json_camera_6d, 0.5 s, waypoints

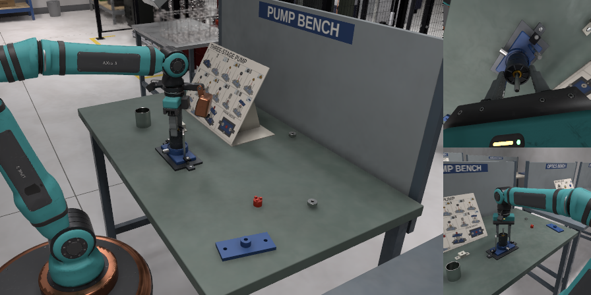R -147 -62 1374, 0 88 47, 18 -46 87, 50. Camera 694, 0 -88 -47
{"arm": {"position": [-0.147, -0.062, 1.374], "rotation": [-0.985, -0.079, 0.156, 0.175, -0.463, 0.869], "gripper": 0.050}}

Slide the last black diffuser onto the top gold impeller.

{"arm": {"position": [-0.148, -0.060, 1.376], "rotation": [-0.985, -0.080, 0.156, 0.175, -0.462, 0.870], "gripper": 0.060}}
